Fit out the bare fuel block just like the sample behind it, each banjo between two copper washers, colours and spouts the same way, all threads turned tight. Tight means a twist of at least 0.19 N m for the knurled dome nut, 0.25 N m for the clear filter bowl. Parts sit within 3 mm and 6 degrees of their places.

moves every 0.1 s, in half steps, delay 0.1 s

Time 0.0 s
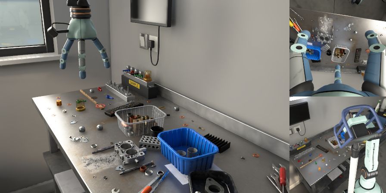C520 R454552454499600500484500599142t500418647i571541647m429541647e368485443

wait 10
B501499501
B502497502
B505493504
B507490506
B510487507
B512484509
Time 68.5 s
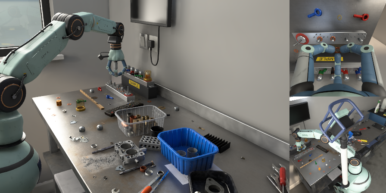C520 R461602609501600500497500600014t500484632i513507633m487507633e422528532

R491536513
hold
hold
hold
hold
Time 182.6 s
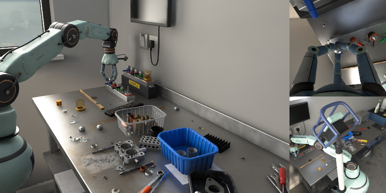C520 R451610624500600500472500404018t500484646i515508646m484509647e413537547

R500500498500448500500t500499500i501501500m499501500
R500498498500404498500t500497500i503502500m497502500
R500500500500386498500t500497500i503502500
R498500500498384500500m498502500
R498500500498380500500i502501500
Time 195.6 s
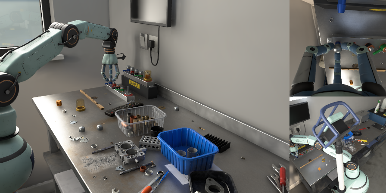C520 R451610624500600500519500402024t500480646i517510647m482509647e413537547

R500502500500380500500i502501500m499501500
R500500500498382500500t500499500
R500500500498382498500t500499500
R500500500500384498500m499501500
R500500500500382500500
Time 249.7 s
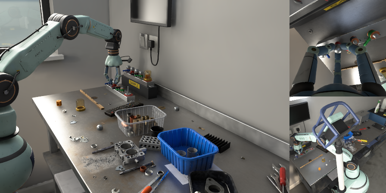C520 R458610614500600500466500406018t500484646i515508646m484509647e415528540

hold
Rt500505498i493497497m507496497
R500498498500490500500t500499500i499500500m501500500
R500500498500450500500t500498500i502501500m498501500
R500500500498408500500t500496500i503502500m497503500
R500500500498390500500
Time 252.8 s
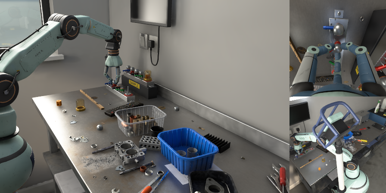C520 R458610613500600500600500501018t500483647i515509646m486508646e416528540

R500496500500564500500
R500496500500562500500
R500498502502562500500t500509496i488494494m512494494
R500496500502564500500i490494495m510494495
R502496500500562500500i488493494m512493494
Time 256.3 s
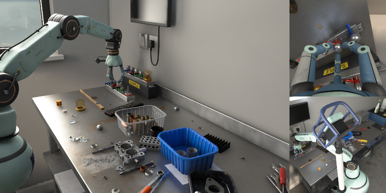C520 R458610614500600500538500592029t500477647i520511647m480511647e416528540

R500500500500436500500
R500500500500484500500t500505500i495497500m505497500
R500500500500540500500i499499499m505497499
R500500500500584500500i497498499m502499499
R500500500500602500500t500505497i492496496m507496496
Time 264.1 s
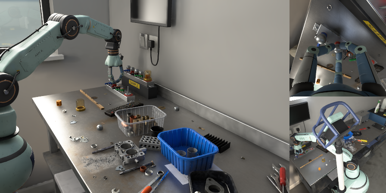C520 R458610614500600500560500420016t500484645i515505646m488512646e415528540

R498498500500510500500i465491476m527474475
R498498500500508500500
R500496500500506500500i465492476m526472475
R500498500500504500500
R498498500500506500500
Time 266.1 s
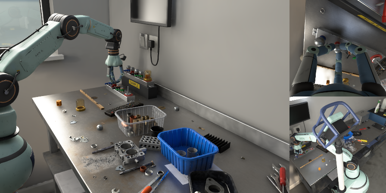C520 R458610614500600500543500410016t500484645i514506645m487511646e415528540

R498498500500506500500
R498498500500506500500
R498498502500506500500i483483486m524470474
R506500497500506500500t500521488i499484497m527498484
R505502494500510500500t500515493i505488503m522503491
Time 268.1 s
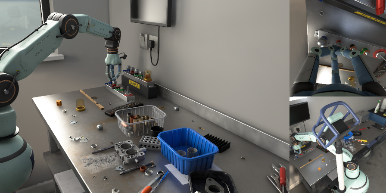C520 R457608614500600500532500405001t500492643i494502640m489494645e415527540

R500484498t500500502
R500482498t500504500i506498503m507506498
R500482500t500505500m505503498
R500482500t500504499i497497498m508499497
Rt500512492i483489488m521490487
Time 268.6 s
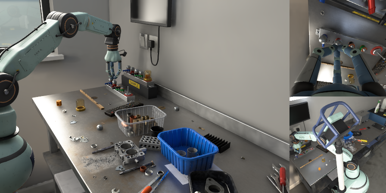C520 R457603614500600500532500405000t500492648i505504647m491503648e414526539

Rt500522485i473482476m532484475
Rt500526481i468479469m536481467
Rt500523484i472482473m533484471
Rt500508492i488490487m517493485
Rt500490499i510503498m495505497
Rt500482501i520508501m485511500
Rt500483502i519509502
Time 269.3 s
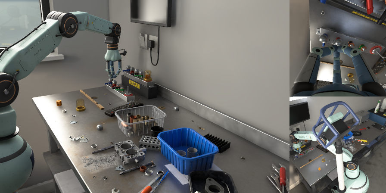C520 R457602614500600500532500405000t500491644i504503644m492501645e414526539

Rt500489502m488508502
Ri505503501
Rm499501500
Rt500501500
Ri499500500
hold
Rm501500500
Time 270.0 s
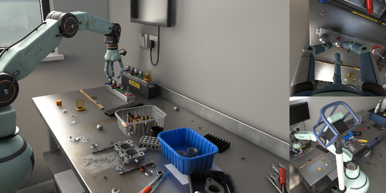C520 R457602614500600500532500405032t500476646i521512646m479511647e414526539

Ri499500500
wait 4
R502502498500488500500
R504508498500464500500
R504510498500446500500
R504510498500442500500
R502510500500444500500
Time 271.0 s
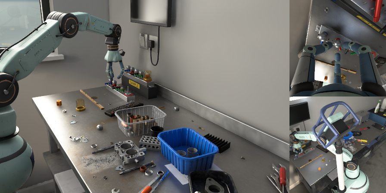C520 R457604614500600500554500416032t500476646i520512646m479511647e415526539

R500512500498446500500
R500512500498448500500
R500512500500448500500
R500512500500450500500
R500512500500450500500
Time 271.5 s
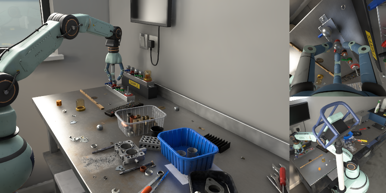C520 R458607614500600500589500454032t500476646i520512646m479511647e415527540

R500512500500448500500
R500510500500446500500
R500508500500456500500
R500506500500478500500
hold
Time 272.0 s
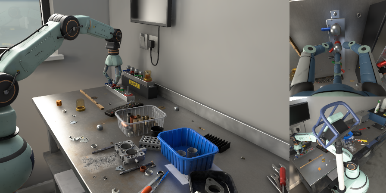C520 R458610614500600500600500499032t500476646i520512646m479511647e416528540

hold
hold
Rt500505500i496498500m505498500
hold
Rt500505500i496498500m505498500
Rt500505500i496498500m505497500
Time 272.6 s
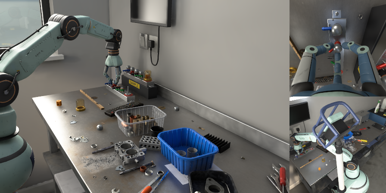C520 R458610614500600500600500501024t500480647i518510647m483510647e416528540

Rt500505500i496498500m505497500
Rt500499500i496497500m501500500
Rt500504498i496497498m505497497
Rt500508496i491495495m510494494
Rt500510496i490494494m512493494
Rt500509496i491495495m510494495
hold
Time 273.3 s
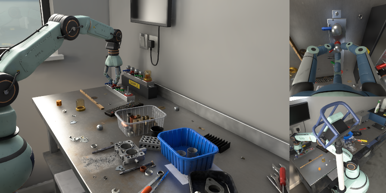C520 R458610614499600500600501501018t500483646i514509646m485508646e416528540

hold
Rt500510496i489493494m513493493
Rt500516492i482489488m520488487
Rt500519490i478487485m524486484
Ri478487485
Rt500519490
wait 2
R500498500500504500500
R500498500500510500500
R500498500500514500500
R500498500500514498500
R500498500500514498500
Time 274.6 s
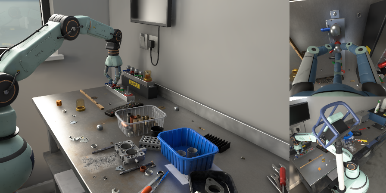C520 R458610614500600500600500494017t500483646i515508646m486508646e416528540

R502498500500514500500
R502498500502514500500
R500498500502514500500t500520489i475488484m523484483
R500498500500514500500t500523487i472487481m526482480
R502498502500514500500t500525485i468486477m528480477
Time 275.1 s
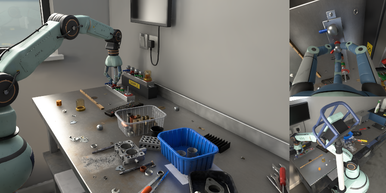C520 R458610613500600500598500481017t500483646i516506646m487509646e415528540

R502498502500514500500t500526484i467486476m529479476
R502498502500514500500m528479476
R502496502500510500500i466487476
R500496502500506500500
R500496502502506500500
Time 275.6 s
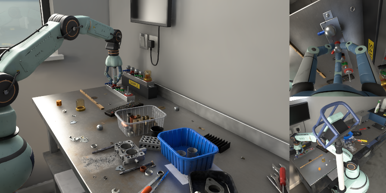C520 R458610613500600500596500470016t500483646i516506646m488510646e416528540

R502496502502506500500m527477477
R502496502500506500500
R500496502500506500500
R500496500500508500500i466489476m526476476
R500496500500512500500
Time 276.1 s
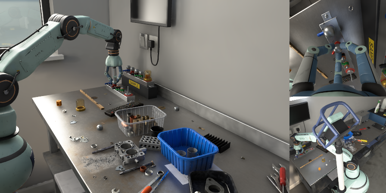C520 R458610613500600500594500465016t500483646i516505646m488510646e416528540

R502496502500510500500
R502496502502508500500
R500496500502506500500i465491476m525474476
R500496500500506500500
R500496500500506500500
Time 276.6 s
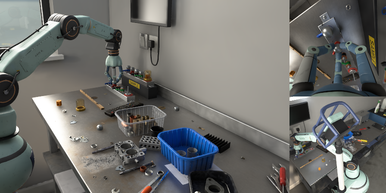C520 R458610613500600500591500459016t500483646i515505645m488510646e416528540

R500496500500506500500
R502496500500506500500t501526484i465492476m524473476
R500496500500506500500
R500496500500506500500
R500496500500506500500i464492476m524472475
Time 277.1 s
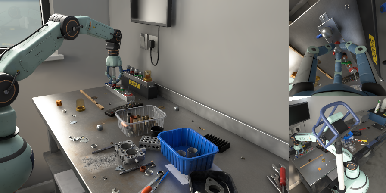C520 R458610613500600500589500455016t500483646i515506645m488510646e416528540

R500496500500506500500
R500496500502506500500
R500496500502506500500
R500500500498498500500t501526483i465492476m524471475
hold
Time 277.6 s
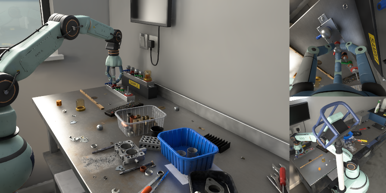C520 R458610613500600500588500452016t500483646i515507645m488509646e416528540

R500498500500500500500
hold
hold
R500498500500500500500t501515492i479494489m515482488
R500498500500498500500t500501499i498499499m502498499
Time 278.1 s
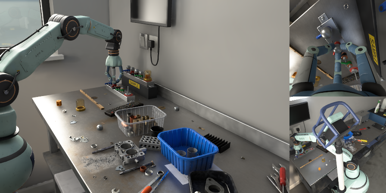C520 R458610614500600499589500454016t500483646i514507645m487509646e416528540

R500498500500498500500t500498500i501501500m499501500
R498500500500498500500t500497500i503502500m497502500
R498500500500496500500
R500500500500496500500
hold
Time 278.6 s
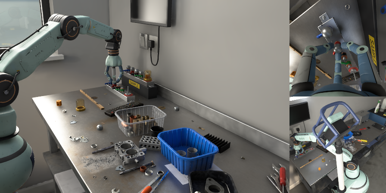C520 R458610614500600499591500458023t500479646i517509646m484511646e416528540

R500498498i501501500m498500500
R500494498t500499500i501502500m497500500
R500490500
R500484500i501502501
R500480500t500499501
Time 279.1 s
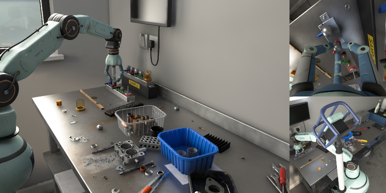C520 R458608613500600499591500458027t500479646i518510646m481511646e415528540

R500478500
R500480500
R500486500
hold
hold
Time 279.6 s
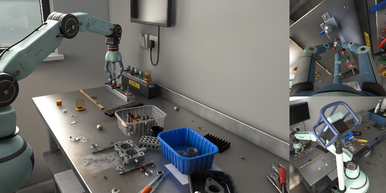C520 R458604613500600500591500458028t500478647i519511647m481511646e415526539

hold
R483482484500482500500t500496500i503502500m496502501
R465466468500464500500
R447468451502452500500m497502500
R432482437500440500500
R426492431498436500500i501500500
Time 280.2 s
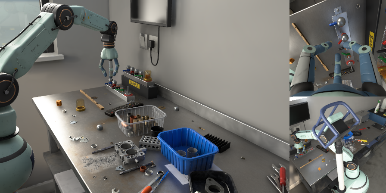C520 R451599607500600500598500480035t500474647i522513647m478513647e411515532

R425496428498436500500
R424498430500436500500
R424500430500436500500
R426500431498436502500
R425500428498436502500
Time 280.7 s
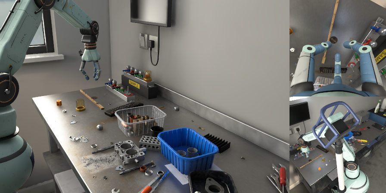C520 R430598588501600501592499540036t500474647i523513647m478513646e399496515

R426500431498436500500
R426502431498436500500
R424508430498436502500
R426516433498438502500
R432532435498436500500
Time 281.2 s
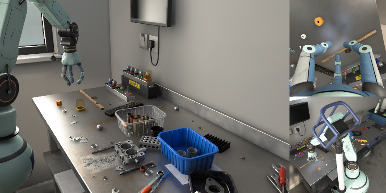C520 R409598568501600501551499586036t500474647i523513647m478513646e390486499

R439548444498438500500
R459556462498446502500
R482554482498458502500
R493534493500478500500
R498512498500494500500
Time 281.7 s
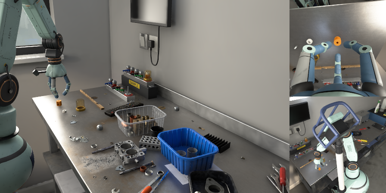C520 R396611555500600500500500600036t500474647i523513647m478513646e388485496

R500500500
hold
R500502500
R500514500
R500526498
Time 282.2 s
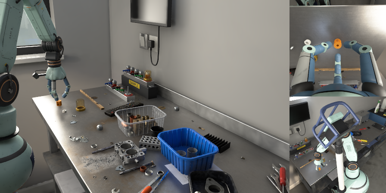C520 R396613555500600500498500600036t500474647i523513647m478513646e388485497

R500528498
R500522500
R500512500
hold
R500500500
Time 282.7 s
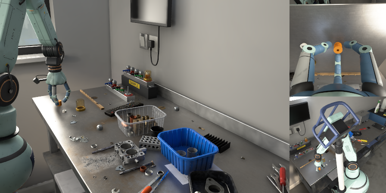C520 R396618555500600500498500600036t500474647i523513647m478513646e389487502

Rt500506500i495497500m504497500
hold
Rt500506500
Rt500506500i495497500m504498500
Rt500506500i495497500m504498500
Rt500506500i495497500m504498500
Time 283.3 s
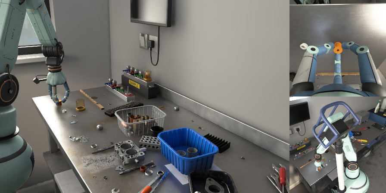C520 R396618555500600500498500600023t500482647i517510647m482510647e389487502

Rt500502499i499499499m501500500
Rt500504498i495497497m505497498
Rt500506496i492495495m507495496
Rt500506497
hold
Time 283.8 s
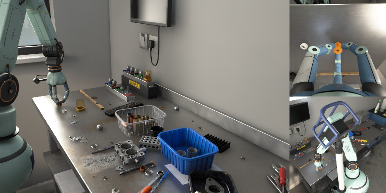C520 R396618555500600500498500600019t500484647i515509646m484509647e389487502

Ri493496497
Rm507497497
R502494500
R504464500
R510432503
R529416507500498500500
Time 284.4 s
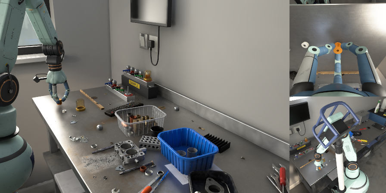C520 R396615555500600500498500600019t500484647i515509646m484510646e389486499

R553416513
R576434521
R594454527
R602476528
R606490530
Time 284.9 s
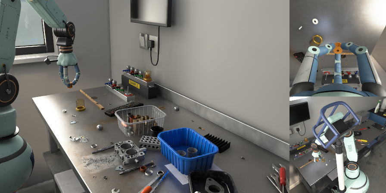C520 R412596559500600500497500600019t500484647i515509646m484510646e389484491

R608498531
R608502531
R608502529
R606502528
R608502531
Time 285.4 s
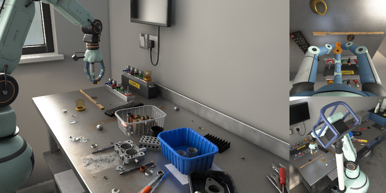C520 R442594568499600500497500600019t500484647i515509646m484510646e400490503

R610504531
R608506531
R604510530
R590518525
R567522519
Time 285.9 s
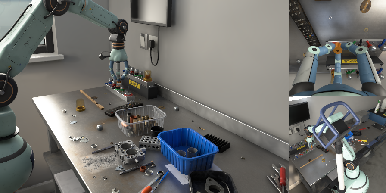C520 R471595576499600500497500600019t500484647i515509646m484510646e416504515

R533514509i494495497m506495497
R510506503
hold
hold
R494504497
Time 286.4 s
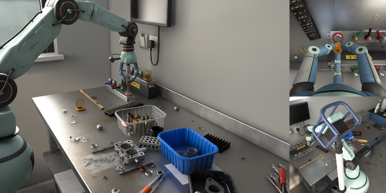C520 R480598578500600500497500600019t500484647i515509646m484509646e422511519

R490508495
hold
hold
hold
hold
R500504500
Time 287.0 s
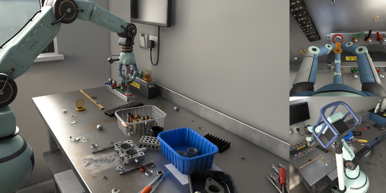C520 R479599578500600500497500600019t500484647i515509646m484509646e421510518

R500510500
R500512500
R500510500
R500510500
R500512500
